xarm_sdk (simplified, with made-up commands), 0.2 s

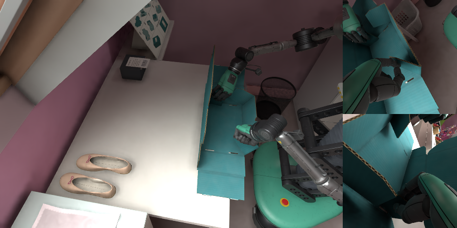R 523 -115 755, 45 -1 -89, 5 100 1, 0, tips 15 41 123, 21 53 125, 3 51 124, -12 51 120, -27 50 109. L 418 162 791, 15 28 -95, -15 96 25, 0, tips 33 -78 95, 29 -110 122, 5 -40 64, -9 -37 59, -22 -37 55. Base. Camera 595 624 1539, 13 -61 -78, -98 -18 -2
right.set_servo_cartesian([523.5, -114.9, 755.1, 179.3, 26.7, 176.7])
right.set_gripper_position(0)
right.move_thumb(14.9, 40.7, 122.6)
right.move_index(20.7, 52.6, 125.1)
right.move_middle(3.1, 51.3, 124.0)
right.move_ring(-12.2, 50.7, 120.3)
right.move_little(-27.3, 50.4, 109.3)
left.set_servo_cartesian([418.1, 162.5, 790.7, 165.0, 10.9, -174.1])
left.set_gripper_position(0)
left.move_thumb(32.8, -78.0, 94.7)
left.move_index(28.6, -110.2, 121.5)
left.move_middle(5.5, -40.1, 64.0)
left.move_ring(-9.5, -37.3, 58.6)
left.move_little(-21.7, -37.4, 54.7)
base.move(0.0, 0.0, 0.0)

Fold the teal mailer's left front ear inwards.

right.set_servo_cartesian([524.9, -116.0, 742.7, 179.7, 25.8, 177.0])
right.move_thumb(20.5, 74.8, 103.3)
right.move_index(19.2, 32.1, 114.8)
right.move_middle(4.5, 42.2, 119.6)
right.move_ring(-11.9, 48.8, 119.5)
right.move_little(-27.2, 50.3, 109.3)
left.set_servo_cartesian([398.8, 141.4, 779.5, 163.4, 10.6, -177.4])
left.move_thumb(32.8, -78.0, 94.6)
left.move_index(29.1, -111.6, 121.1)
left.move_middle(5.5, -39.9, 64.7)
left.move_ring(-9.5, -37.5, 58.4)
left.move_little(-21.5, -37.0, 54.7)
base.move(0.0, 0.1, 0.0)
